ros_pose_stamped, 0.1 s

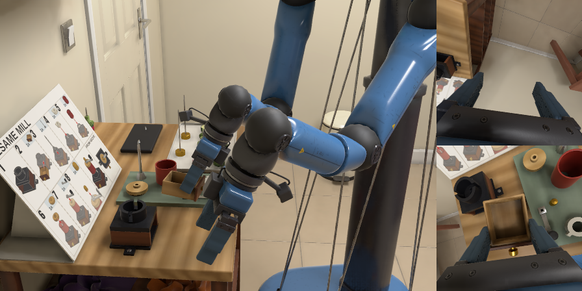R 578 -36 969, 40 -24 -89, -73 -67 -15, 71. L 739 262 1048, 41 -22 -88, 55 83 5, 94. Base. Camera 1151 876 1592, -52 -73 -44, -81 59 -1
right_pose: {position: {x: 0.5777, y: -0.0360, z: 0.9693}, orientation: {x: 0.881, y: -0.407, z: 0.238, w: 0.026}}
right_gripper: {position: 0.0709}
left_pose: {position: {x: 0.7390, y: 0.2617, z: 1.0484}, orientation: {x: 0.284, y: 0.928, z: -0.044, w: 0.237}}
left_gripper: {position: 0.0940}
base: {forward: 0.0000, left: 0.0000, turn_left: 0.000}

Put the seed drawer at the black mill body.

right_pose: {position: {x: 0.5950, y: 0.0074, z: 0.9433}, orientation: {x: 0.906, y: -0.370, z: 0.202, w: 0.037}}
right_gripper: {position: 0.0609}
left_pose: {position: {x: 0.7392, y: 0.2615, z: 1.0483}, orientation: {x: 0.284, y: 0.928, z: -0.044, w: 0.237}}
base: {forward: -0.0001, left: 0.0000, turn_left: 0.000}
